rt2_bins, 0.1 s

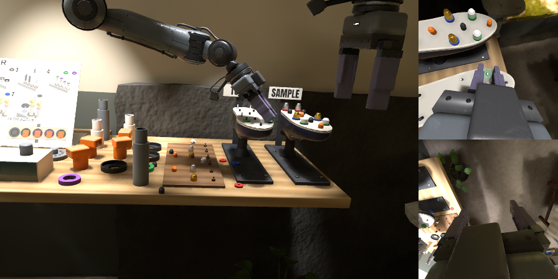R 525 -101 285, 0 0 -100, 0 -100 0, 94. L 480 236 179, 63 -26 -73, -38 -92 0, 22. Base. Camera 239 -600 345, 10 96 -27, 99 -8 6

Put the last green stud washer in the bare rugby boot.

0 128 128 128 128 128 128 0 128 128 128 128 128 128 155 128 128 128
